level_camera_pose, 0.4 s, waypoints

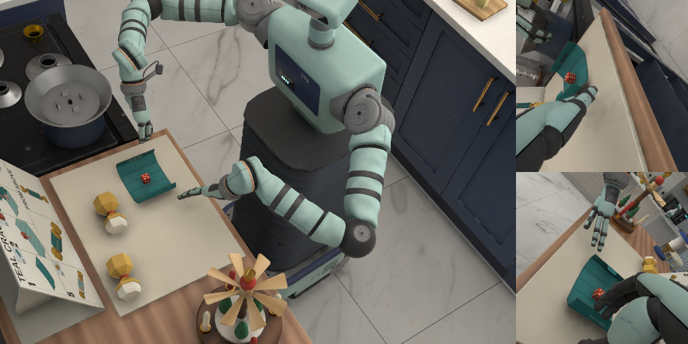R -163 1338 1107, -6 100 5, 31 7 -95, 35, tips 13 16 105, 18 64 105, 3 63 105. L 30 1404 904, -2 96 -29, 87 -13 -48, 25, tips 47 -87 62, 22 -121 81, 4 -129 85. Base. Camera 1433, 9 80 60, 99 -11 0
R459834527494600505531507405035t500500500i500500500m500500500 L508851476498596471587487452025t500500500i500500500m500500500 B500500500

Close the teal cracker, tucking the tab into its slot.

R456836546475596510507512401036 L508851476498596471587487453025m499500500
